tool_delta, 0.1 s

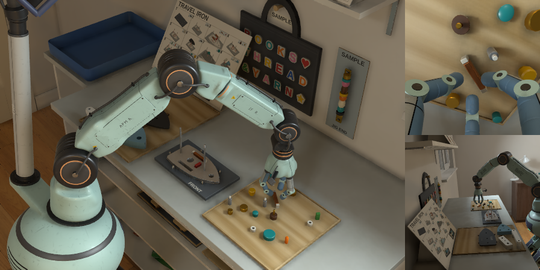R 237 1214 1255, 0 100 0, -58 0 82, 27, tips 0 -22 147, 19 11 147, -19 11 146. Base. Camera 1261, 0 62 78, 100 0 0

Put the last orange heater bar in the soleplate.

R501501505500500500501t500500500i500500500m501500500
